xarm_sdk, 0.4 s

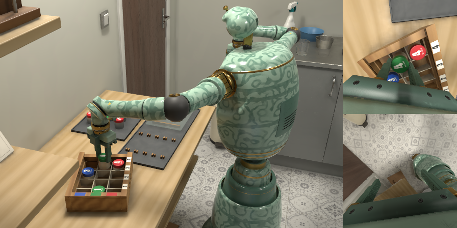R 341 -353 990, 0 0 -100, -100 8 0, 110. L 305 660 938, 0 0 -100, -100 -2 0, 43. Base. Camera -695 1463 1820, 56 -68 -48, -77 -64 1
right.set_servo_cartesian([340.8, -352.9, 990.2, -179.9, 0.0, -94.5])
right.set_gripper_position(850)
left.set_servo_cartesian([304.8, 660.2, 938.4, 179.9, 0.1, -88.6])
left.set_gripper_position(332)
base.move(0.0, 0.0, 0.0)

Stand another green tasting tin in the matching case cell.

right.set_servo_cartesian([340.9, -353.1, 990.1, -179.9, 0.0, -94.5])
left.set_servo_cartesian([304.4, 660.4, 909.1, 179.9, 0.1, -88.6])
left.set_gripper_position(409)
